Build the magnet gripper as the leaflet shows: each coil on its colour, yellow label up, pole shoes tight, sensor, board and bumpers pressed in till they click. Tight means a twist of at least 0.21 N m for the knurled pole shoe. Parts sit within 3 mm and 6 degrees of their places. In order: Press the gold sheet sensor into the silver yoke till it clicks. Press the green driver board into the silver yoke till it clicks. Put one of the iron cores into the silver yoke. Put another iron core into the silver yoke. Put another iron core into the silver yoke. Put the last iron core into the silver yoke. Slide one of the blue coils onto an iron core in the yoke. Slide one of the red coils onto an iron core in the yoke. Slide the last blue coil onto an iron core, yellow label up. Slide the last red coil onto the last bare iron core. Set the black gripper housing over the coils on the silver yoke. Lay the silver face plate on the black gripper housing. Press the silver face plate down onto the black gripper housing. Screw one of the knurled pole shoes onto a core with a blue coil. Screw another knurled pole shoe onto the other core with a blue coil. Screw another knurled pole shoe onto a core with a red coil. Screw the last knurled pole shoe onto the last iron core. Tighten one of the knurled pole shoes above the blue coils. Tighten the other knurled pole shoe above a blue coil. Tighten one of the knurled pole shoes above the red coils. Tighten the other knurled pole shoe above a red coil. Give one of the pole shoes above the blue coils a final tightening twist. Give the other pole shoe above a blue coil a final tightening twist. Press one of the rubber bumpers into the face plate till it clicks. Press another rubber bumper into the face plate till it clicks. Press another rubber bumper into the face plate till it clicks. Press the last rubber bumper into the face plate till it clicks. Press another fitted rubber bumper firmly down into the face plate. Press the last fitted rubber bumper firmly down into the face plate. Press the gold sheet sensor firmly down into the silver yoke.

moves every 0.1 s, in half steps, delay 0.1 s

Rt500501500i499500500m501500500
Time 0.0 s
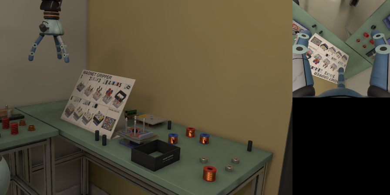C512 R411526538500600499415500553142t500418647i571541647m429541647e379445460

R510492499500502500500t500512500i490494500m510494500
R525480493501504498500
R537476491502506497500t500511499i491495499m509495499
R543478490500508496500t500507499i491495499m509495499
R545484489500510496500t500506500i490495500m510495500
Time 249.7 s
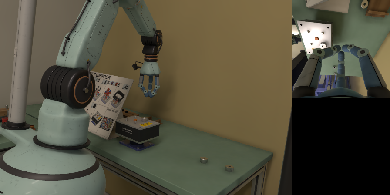C512 R510565567499600500592501539005t500491646i509505647m490506647e476459500

Rt500504500i496497500m505497500
R502498501500502500500t500492500i506503500m495503500
R504486500500516500500t500484499i517509499m484509499
R508478502500532500500t500479500i518510499m482510499
R513480505500546500500t500484500
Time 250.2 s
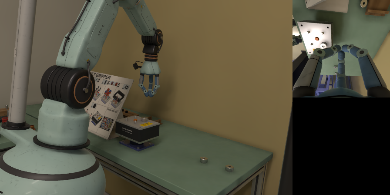C512 R511563567499600500595501531018t500483647i515509647m485509647e476458499

R517484507500556500500
R518490505500560500500
R516492504500560500500
R516494504500562500500
R518494505500562500500
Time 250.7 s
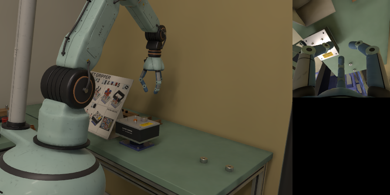C512 R515559569500600500597500477043t500471647i525515647m475515647e477459500

R517496507500560500500
R515498506500560500500
R516498504500560500500
R518498505500560500500
R519498506500560500500
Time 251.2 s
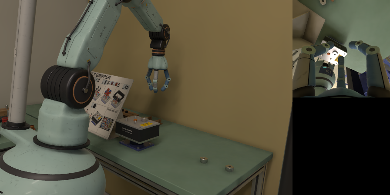C512 R519558570500600500573500432043t500471647i525515647m474515647e479461501

R521498507500558500500
R526498508500550500500
R526498508500536500500
R515500506500520500500
hold
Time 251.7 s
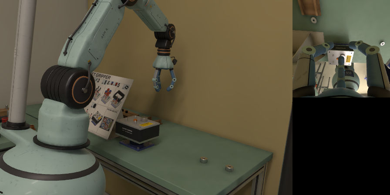C512 R525558572500600500533500406043t500471647i525515647m474515647e482463504

R500500500
hold
R498502503500496500500t500506500i496498500m505497500
R486510520502488501500
R473520535503476502500t500506500i496498500
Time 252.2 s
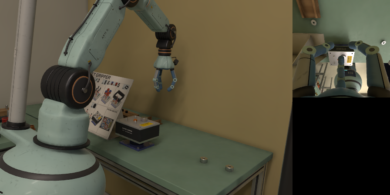C512 R525558573500600500532500405039t500473647i524514647m476514647e482464504

R468536544503458502500t500506500i496497500m505497500
R467548546505444503500t500506500i496497500m505497500
R468550544505438503500t500506500i496497500m505497500
R472548542507436504500t500506500i495498500m505497500
R474546538507436504500t500506500i495498500m505497500
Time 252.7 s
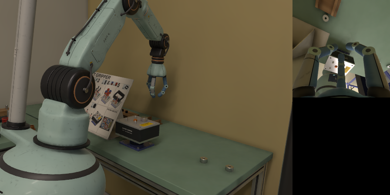C512 R517569585496600503571505430022t500483647i518510647m483510647e482469512

R475544536508436502500t500506500i495498500m505497500
R475542536511436501500t500506500i495497500m505497500
R473544535511436501500t500506500i495497500m505497500
R473546535511438501500t500506500i495497500m505497500
R474550538512436500500t500505500i495497500m505497500
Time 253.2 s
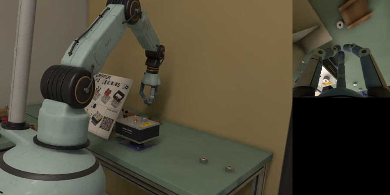C512 R508583596490599507599511490004t500492647i511506647m491505647e483479522

R473554540512438500500i495497500m506497500
R473556540512442500500i495497499m505497499
R477556533510456499500t500503499i497498499m504497498
R483546522507472499500t500506497i495497497m506496496
R491526511
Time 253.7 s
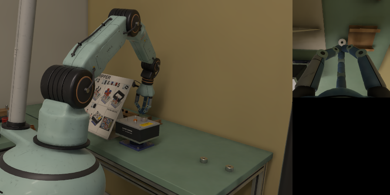C512 R502597605486598510593509537000t500494648i508505647m493504648e483490530

Ri495497497m506496496
R500500500500500500500i495497497m507496496
hold
hold
R497514501m506496496
R497528501501500498500t500504497
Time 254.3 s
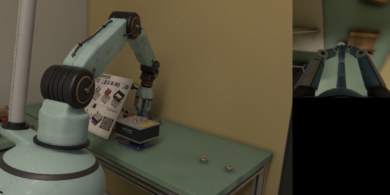C512 R501599606486598511592509538000t500494647i507505647m494505648e484491531

R499538502
R500538500
R500530500
R500520500m506497497
R502510501
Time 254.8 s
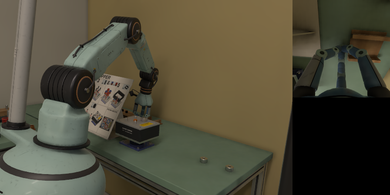C512 R501608606487599511592508538000t500494647i507504647m494504647e484495533

Rt500504498
Rm505497497
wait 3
R498502499
R498504499
R500504500
Rm505498497
